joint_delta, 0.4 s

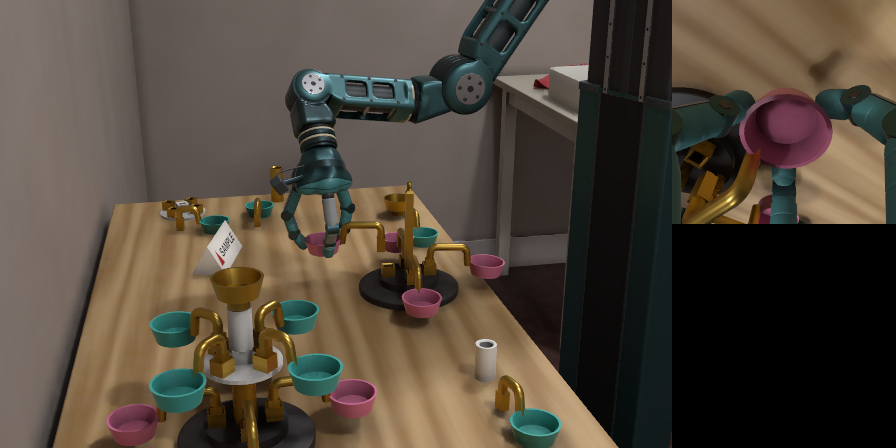R joints 12 28 70 40 -97 95, 536 -25 84, -1 0 -100, -20 -98 1, 47, tips 0 -31 152, 28 16 152, -28 16 152. Torso joints 746. Base. Camera 1114 1187 598, -42 -84 -34, -89 45 -2

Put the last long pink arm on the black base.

R470508466506498457485t500515495i483488493m517488493 B500500500
